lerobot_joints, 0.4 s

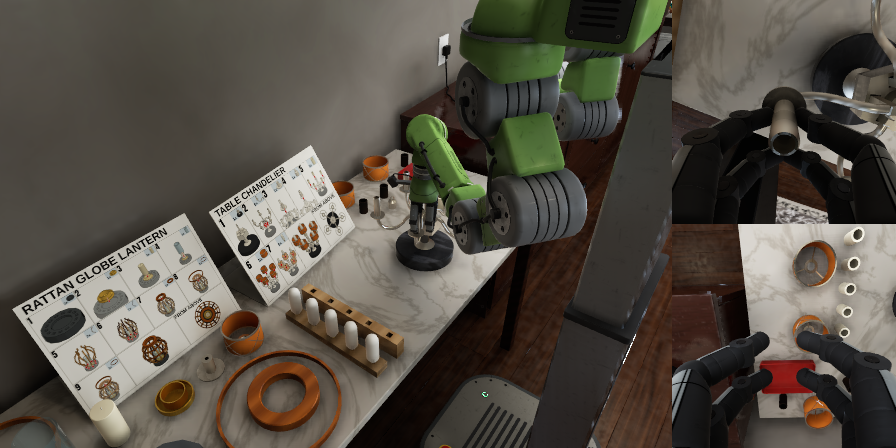R joints 45 -9 89 33 118 150 -17, 393 -510 328, 0 0 -100, 0 100 0, 22, tips 18 -19 147, 18 19 147, -18 19 147, -18 -19 147. L joints -38 -45 80 68 132 131 -77, 324 6 200, -1 1 -100, 38 -92 -1, 13, tips 18 14 147, 18 -15 146, -18 -5 146, -18 5 146. Torso joints 826. Base. Camera -187 847 923, 57 -58 -58, -75 -65 -8
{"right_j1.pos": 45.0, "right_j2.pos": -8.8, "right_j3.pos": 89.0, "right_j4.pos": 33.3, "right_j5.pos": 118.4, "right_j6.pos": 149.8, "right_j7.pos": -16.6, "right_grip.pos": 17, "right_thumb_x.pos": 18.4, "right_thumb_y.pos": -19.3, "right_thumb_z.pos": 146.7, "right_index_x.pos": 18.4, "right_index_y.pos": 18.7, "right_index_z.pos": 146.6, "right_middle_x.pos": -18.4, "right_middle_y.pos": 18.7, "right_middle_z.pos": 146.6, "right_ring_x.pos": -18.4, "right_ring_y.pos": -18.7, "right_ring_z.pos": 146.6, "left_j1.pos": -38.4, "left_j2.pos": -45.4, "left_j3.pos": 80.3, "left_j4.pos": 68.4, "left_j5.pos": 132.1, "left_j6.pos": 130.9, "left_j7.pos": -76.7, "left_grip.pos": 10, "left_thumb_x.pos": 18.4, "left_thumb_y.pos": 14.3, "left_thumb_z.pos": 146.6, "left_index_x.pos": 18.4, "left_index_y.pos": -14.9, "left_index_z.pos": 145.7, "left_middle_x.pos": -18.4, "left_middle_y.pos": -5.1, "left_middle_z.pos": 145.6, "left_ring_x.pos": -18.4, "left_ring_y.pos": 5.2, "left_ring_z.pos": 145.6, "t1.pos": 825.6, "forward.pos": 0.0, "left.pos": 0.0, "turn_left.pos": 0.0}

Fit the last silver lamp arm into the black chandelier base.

{"right_j1.pos": 45.0, "right_j2.pos": -8.9, "right_j3.pos": 89.0, "right_j4.pos": 33.3, "right_j5.pos": 118.4, "right_j6.pos": 149.8, "right_j7.pos": -16.6, "right_grip.pos": 17, "right_thumb_x.pos": 18.4, "right_thumb_y.pos": -19.5, "right_thumb_z.pos": 146.3, "right_index_x.pos": 18.4, "right_index_y.pos": 18.6, "right_index_z.pos": 146.7, "right_middle_x.pos": -18.4, "right_middle_y.pos": 18.6, "right_middle_z.pos": 146.7, "right_ring_x.pos": -18.4, "right_ring_y.pos": -18.6, "right_ring_z.pos": 146.8, "left_j1.pos": -38.5, "left_j2.pos": -44.8, "left_j3.pos": 78.8, "left_j4.pos": 68.5, "left_j5.pos": 133.0, "left_j6.pos": 129.5, "left_j7.pos": -75.7, "left_grip.pos": 0, "left_thumb_x.pos": 18.4, "left_thumb_y.pos": -2.1, "left_thumb_z.pos": 139.4, "left_index_x.pos": 18.4, "left_index_y.pos": 6.3, "left_index_z.pos": 136.6, "left_middle_x.pos": -18.4, "left_middle_y.pos": 15.8, "left_middle_z.pos": 134.4, "left_ring_x.pos": -18.4, "left_ring_y.pos": -15.7, "left_ring_z.pos": 134.4, "t1.pos": 825.7, "forward.pos": 0.0, "left.pos": 0.0, "turn_left.pos": 0.0}
